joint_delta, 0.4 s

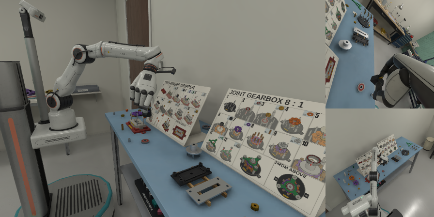R joints 43 33 64 -69 105 44, 435 -527 153, -16 14 -98, -51 -86 -4, 6, tips 25 46 154, 26 82 157, 9 64 89, -15 61 80, -31 59 72. Torso joints 417. Base. Camera 160 -1260 387, 43 86 -26, 89 -45 -1

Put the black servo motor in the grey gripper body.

R469474517434763580494t501507497i501493497m500500500r500500500l501499500 B500500500
